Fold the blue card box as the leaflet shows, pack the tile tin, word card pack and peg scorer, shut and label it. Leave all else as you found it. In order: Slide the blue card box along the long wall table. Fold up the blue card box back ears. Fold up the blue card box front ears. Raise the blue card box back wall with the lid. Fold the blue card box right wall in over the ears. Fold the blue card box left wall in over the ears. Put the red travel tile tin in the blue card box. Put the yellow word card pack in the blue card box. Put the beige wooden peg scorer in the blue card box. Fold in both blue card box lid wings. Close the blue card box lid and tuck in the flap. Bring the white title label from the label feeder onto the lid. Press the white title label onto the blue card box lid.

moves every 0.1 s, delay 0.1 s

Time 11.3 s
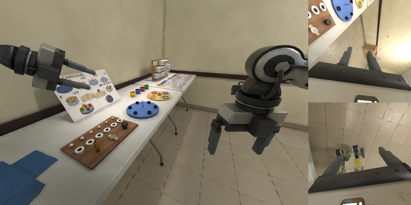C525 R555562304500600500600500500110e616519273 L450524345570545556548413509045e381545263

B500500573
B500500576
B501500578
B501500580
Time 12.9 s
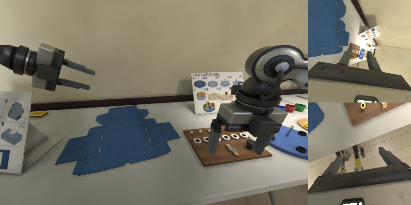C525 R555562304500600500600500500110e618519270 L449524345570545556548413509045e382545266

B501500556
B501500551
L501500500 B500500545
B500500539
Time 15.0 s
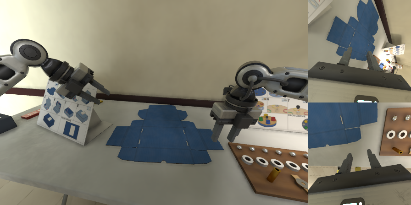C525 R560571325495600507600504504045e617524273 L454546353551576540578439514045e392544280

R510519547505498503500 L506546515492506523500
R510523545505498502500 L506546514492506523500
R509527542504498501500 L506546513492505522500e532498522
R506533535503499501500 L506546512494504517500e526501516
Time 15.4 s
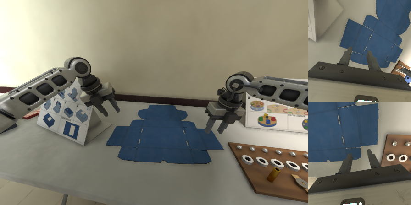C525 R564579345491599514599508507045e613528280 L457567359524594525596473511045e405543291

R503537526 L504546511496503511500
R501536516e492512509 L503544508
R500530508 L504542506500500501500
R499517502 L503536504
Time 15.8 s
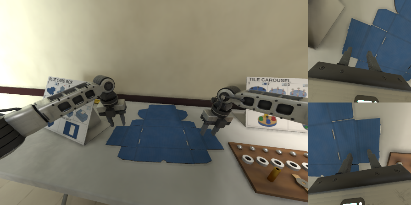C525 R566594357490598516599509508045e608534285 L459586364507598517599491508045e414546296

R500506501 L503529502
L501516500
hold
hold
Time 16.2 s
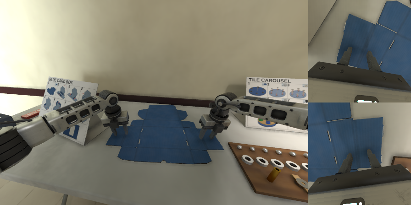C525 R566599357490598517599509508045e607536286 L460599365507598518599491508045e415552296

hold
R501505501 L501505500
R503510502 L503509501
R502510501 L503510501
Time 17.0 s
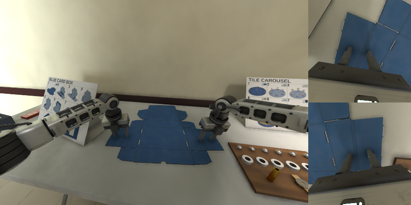C525 R566602355490598518599508509045e609537285 L460602362507598519599492508044e413554295

R488505473 L493506471
R487505471 L493506467
R488505471 L493506464
R489505475 L493506464
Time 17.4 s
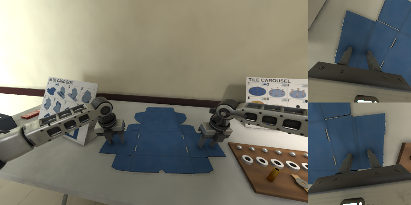C525 R562602346491598518599507509045e612536282 L457602351506598520599492508044e405555290

R490504479 L493506464e478500481
R495498490 L493506466
R500493500 L493506468
R502492504 L494506471
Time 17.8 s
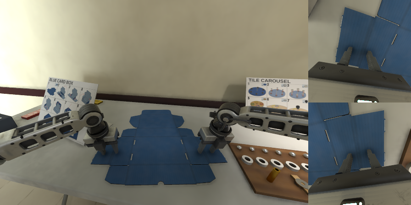C525 R559602340491598517599508509045e614536279 L454602337507598520599492508044e396555282

L495505477
L498499489
L500493500
L501493504
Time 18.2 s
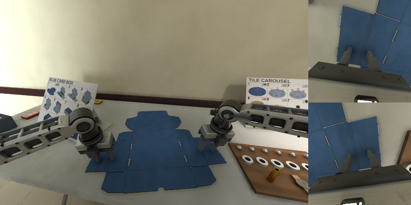C525 R559600340490598517599509508045e614536279 L453601331507598518599492508045e392555278

hold
hold
R512499504 L488498503
R523498508500501500500 L475498507500501500500
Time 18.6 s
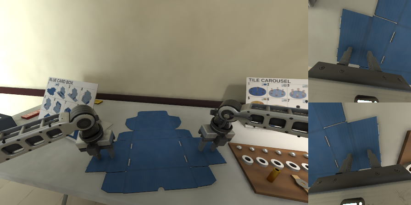C525 R561600341490598517599509508045e615536279 L451600332507598518599491508045e391554277

R527499508 L470499509
R524502507500501500500 L473501509500501500500
R515509505 L483508505
R504513503 L494514502
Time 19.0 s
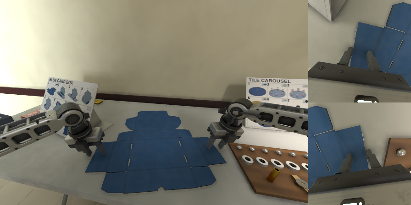C525 R571600344490598517599509507045e617536276 L441600335507598518599491507045e388553274

R500510501 L499511501
hold
hold
R496501499 L504502501
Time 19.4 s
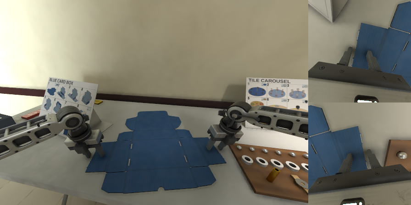C525 R571603344490598517599509507045e617538276 L440603336507598518599492507044e388554273

R492500499 L507501501
R489500499 L511500501
R489499500500500500500e495496506 L512499500
R492494500500500498500e496493504 L509495500500500501500
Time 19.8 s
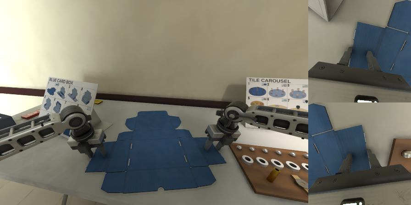C525 R568603344491598517600508506046e616537278 L443603336506598518599493507046e389555275

R491489499500500496500e494492506 L509490500500501503500e506494510
R489486499500499492500 L511486501500501507500
R487484499501499489500 L514484501500501511500
R485486499501499487500 L516486501499501513500
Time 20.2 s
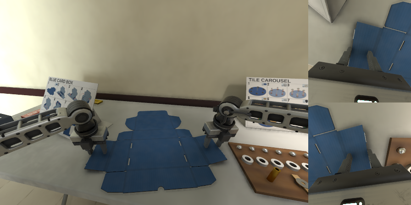C525 R567598344503598517600496506047e613534280 L444598336495598517600504507047e392552278

R484488499501499487500 L517487501499501513500
R485492499501500490500 L516492501500501510500
R488497499501500496500 L512496501500501504500e511493510
R497500500500499505500 L503500500500501494500e493495495
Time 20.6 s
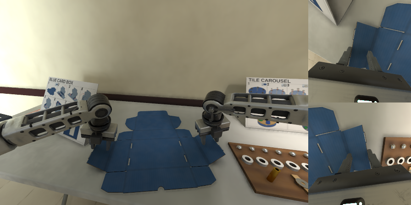C525 R563592344523595519597475505047e605528287 L448592336475595516597525507046e402548289

R506502500498499514500 L495502500501500486500
R511504501498500519500 L489504499501500482500
R513503504499500519500 L487503501501500481500
R509498516501500512500 L490498515502500487500
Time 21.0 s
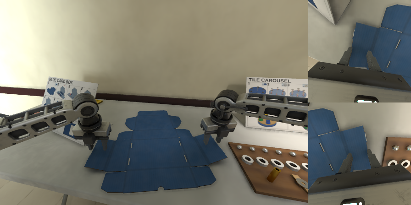C525 R567593344504598517600495506045e611530282 L444593336494598517600505506045e395548282

R502493530502500505500 L494493530503500495500
R493493541502500503500 L502492542503500498500
R486495545502500502500 L508494547503500498500
R477500541503500502500 L517500544503500498500
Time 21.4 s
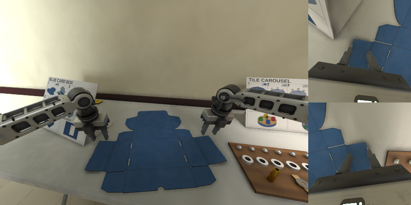C525 R565590361494598520600505507045e605533288 L444590352503598521600495506045e398549285

R470506534503500502500 L525506538503499498500
R468513520503500502500e474503517 L530513524503499499500
R470519506503500502500e485506510 L530519510503500499500
R479520499e494508503 L521521502503500499500
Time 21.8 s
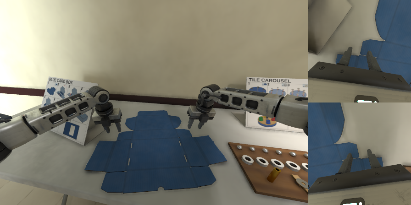C525 R554594370491597523600507507045e595534295 L454594363505597524600493507045e408550292

R489520499502501501500 L512519500502500499500e502506500
R495512500 L505513500501500499500e500503499
hold
L500501499
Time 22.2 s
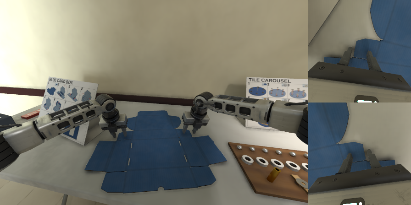C525 R549601370490596526599508506045e593537296 L459601364507596526599491507045e410553293

hold
R500500500 L500500500
R497503500 L503503501
R494505500 L506505502
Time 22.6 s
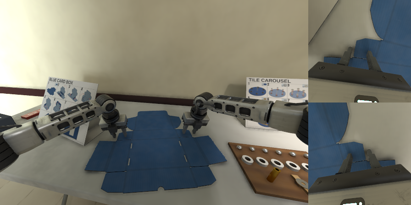C525 R548601370490596526599508506045e593537296 L459601364507596526599491507045e410554293

R493504500 L507504501
R493500500 L508500501
R494494500500500498500 L507495500500500502500
R492489499500499496500 L507489500500501504500
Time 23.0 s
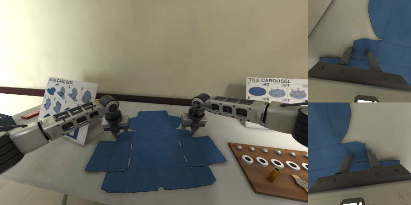C525 R547602370492596525600507506046e592538297 L461602364505596526599493507046e412554294

R490485499500499492500 L509485500500501508500
R488485499501499488500 L512485501499501512500
R485485499501499486500 L514485501499501514500
R484487498501500487500 L515487500499501514500
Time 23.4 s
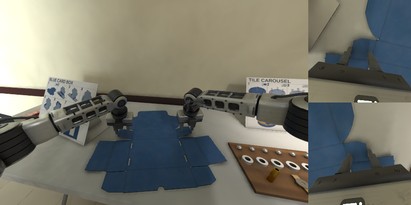C525 R545596370508596527599490506047e586533299 L463596365489596525599509507046e418550298

R486492499501500490500 L514491500500501511500
R489497499500499495500 L511496500500500505500
R497500499499499504500 L503500500500500495500
R505503500498499513500 L495503499500501486500
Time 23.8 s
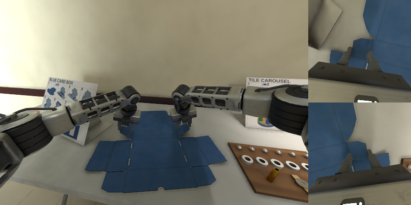C525 R542592370521594528597476506046e578529302 L466592365476594525597523507046e427545302

R511506500498500518500 L489506499500501482500
R513506501499500519500 L487506499501500481500
R510513501499500519500 L490514499501500481500e470513484
R504520500499500519500 L496520499501500482500
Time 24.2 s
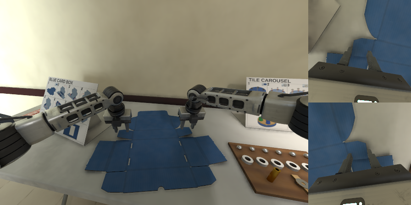C525 R546594370496597526600502506045e589532298 L461594364501597526600497506045e416549297

R499512500499500518500 L502511500501500482500
R494495500499500518500 L507495501501500482500
R488481499499500518500 L511481501501499482500
R482475498499500517500 L518474501501500483500
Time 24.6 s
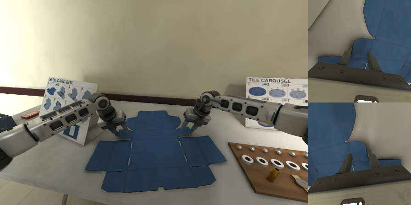C525 R545596370470592524595530506046e597539294 L462596364527592528595470507045e407555291

R476475498499500516500 L524475501501500484500
R473478498499500515500 L527478501501500485500
R471486498499500514500 L529486502501500486500
R470495498499500513500 L530495502501500488500
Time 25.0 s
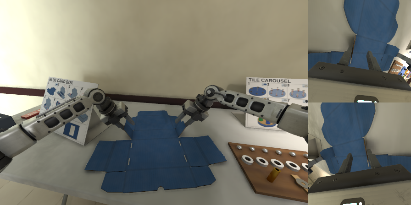C525 R535586369449583523586551505045e598540293 L473586365548583529586449506045e407556290

R471504499499500511500 L528504502501500489500
R474510499499500509500 L526510502501500491500e507510501
R478515498500500505500 L522515502500500494500
R482517499 L518517501
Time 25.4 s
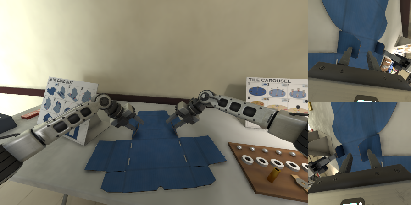C525 R523588368437574522577564504045e596545295 L485588366560575530577436505045e410560291

R487518499 L513518500500500500500
R492517500 L509517500
R495514500 L505514500
R497507500500500499500 L503507500500500501500
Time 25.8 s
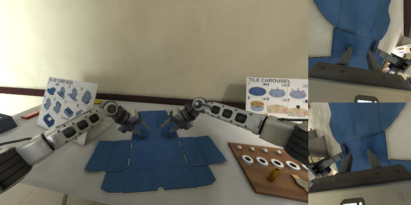C525 R517596368437574522577564505045e592550296 L490596366560574530576436505044e414564292

R498492500500500493500 L502492500500500508500
R497478498500500486500 L503478499499500514500
R498469493500499485500e493465506 L503469494498501514500
R501471485499499487500e498468501 L501471485497501513500
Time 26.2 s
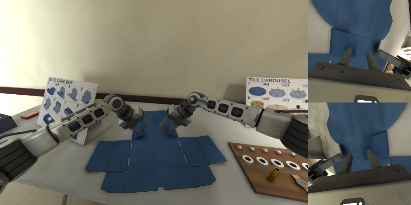C525 R516590367447582522585553505045e590544298 L491590365550582529584447506045e417560295

R507481473498499487500e507472495 L496481472496501513500
R516493462497499486500e515479491 L489493461495501514500
R524501460497499485500 L481502458495501514500
R529505462497499485500 L476505459495501515500
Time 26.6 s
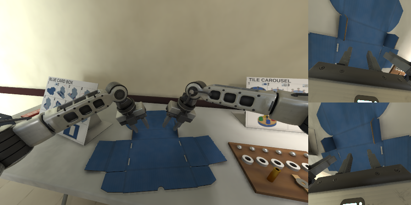C525 R523584352468593519595532505045e595531295 L487584350530593522594468507045e414550296

R533510465497498485500 L471510460495501515500
R536511467497498486500 L469511462495502514500
R537510467497499489500 L467511463496501511500e477497486
R536509467498500492500 L467510463497501507500e472498481
